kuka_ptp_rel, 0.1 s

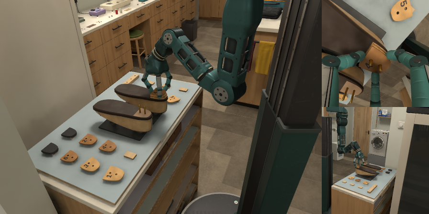R joints 41 -5 130 13 -87 163, 328 -179 135, 0 0 -100, -94 34 0, 48, tips 0 -31 152, 28 16 152, -29 16 152. Torso joints 832. Base. Camera 243 709 664, 7 -82 -57, -100 -5 -5

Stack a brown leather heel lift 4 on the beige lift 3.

PTP_REL {A1 0.01, A2 -0.05, A3 0.07, A4 0.01, A5 0.00, A6 -0.01}
GRIP(50.0)
SET_thumb({thumb_x 0.0, thumb_y -2.1, thumb_z 0.1})
SET_index({index_x 0.8, index_y 1.5, index_z 0.1})
SET_middle({middle_x -0.8, middle_y 1.5, middle_z 0.1})
